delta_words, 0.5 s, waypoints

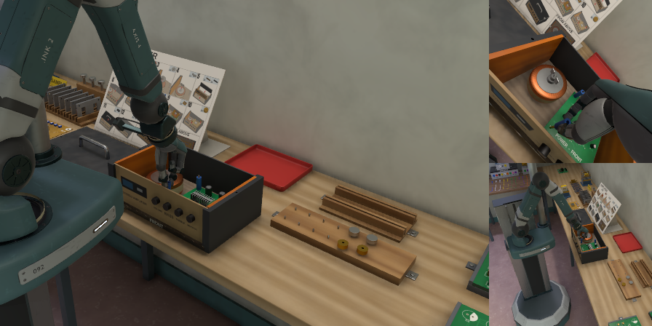R -150 621 1030, -9 98 -16, 49 18 85, 1, tips 15 35 124, 16 58 125, 7 44 66. Base. Camera 722, 2 48 88, 100 -5 0

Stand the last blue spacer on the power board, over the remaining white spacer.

R left 1 down 28 near 1 tipnear 5 tipleft 3 close 1t501505499i501495499m500500501 B500500500
